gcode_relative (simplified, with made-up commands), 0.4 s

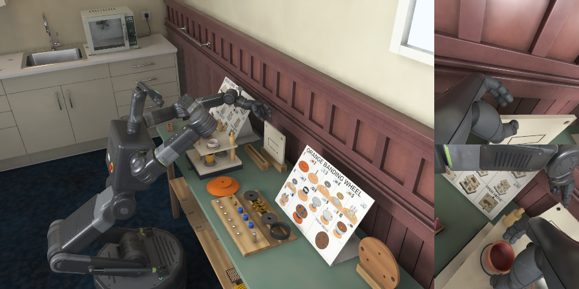R 469 60 179, -1 1 -100, 98 18 -1, 65, tips 16 7 125, 24 87 126, 6 87 125, -9 40 66, -22 40 59. L 780 -33 227, 17 -81 -57, -99 -14 -9, 31, tips 15 -23 124, 24 -70 125, 6 -70 125, -10 -40 66, -21 -39 59. Base. Camera -83 -1591 1120, 30 81 -51, 93 -37 -4

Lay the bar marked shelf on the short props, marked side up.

T1 G91 G1 X19.5 Y-25.3 Z42.4 A0.0 B0.0 C0.0 S64.4
T1 M100 (thumb) -0.8 1.1 0.0
T1 M100 (index) 0.0 -1.6 0.0
T1 M100 (middle) 0.0 -1.6 0.0
T1 M100 (little) 0.9 -1.0 0.9
T2 G91 G1 X0.0 Y0.0 Z0.0 A0.0 B0.0 C0.0 S31.4
